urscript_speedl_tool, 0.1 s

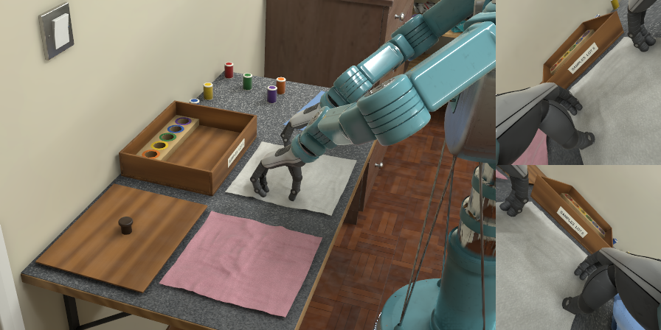R 147 831 1402, 0 100 0, -93 0 36, 50, tips 15 14 125, 21 79 125, 4 79 125. L 78 831 1220, 0 100 0, 93 0 -36, 49, tips 15 -14 124, 21 -78 125, 4 -78 125. Base. Camera 845, 1 53 85, 100 -1 0

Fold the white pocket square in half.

speedl(in_tool([0.000, 0.000, -0.005, 0.00, 0.00, 0.00]), a=5) # right
rq_move(121) # right
set_thumb([0.000, 0.000, 0.000]) # right
set_index([0.011, 0.015, -0.003]) # right
set_middle([0.000, 0.000, 0.000]) # right
speedl(in_tool([0.001, -0.001, -0.009, 0.00, 0.00, 0.00]), a=5) # left
rq_move(118) # left
set_thumb([0.000, 0.000, 0.000]) # left
set_index([-0.001, -0.017, -0.004]) # left
set_middle([-0.002, -0.014, 0.001]) # left
set_base([0.000, 0.000, 0.00])
